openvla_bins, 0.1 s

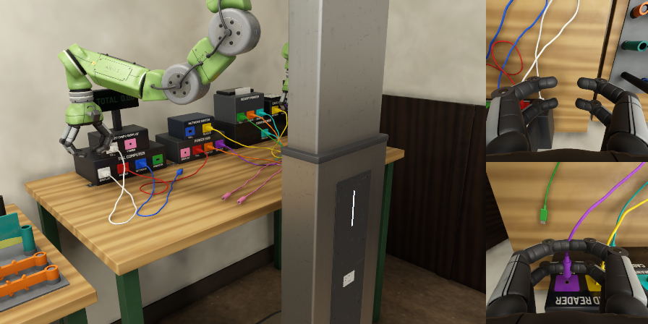R 214 -212 1801, 3 95 31, -74 23 -63, 0, tips 19 -1 128, 18 8 128, -18 10 127, -18 -11 127. L -425 -19 1166, 2 95 31, -76 22 -61, 27, tips 18 21 131, 18 -21 131, -18 -21 131, -18 21 131. Base. Camera 477, -2 -95 -31

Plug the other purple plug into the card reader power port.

127 127 129 128 128 128 0 128 128 128 128 128 128 128 128 128 128 128 128 128 128 128 128 128 128 54 128 128 128 128 128 128 128 128 128 128 128 128 128 128 128
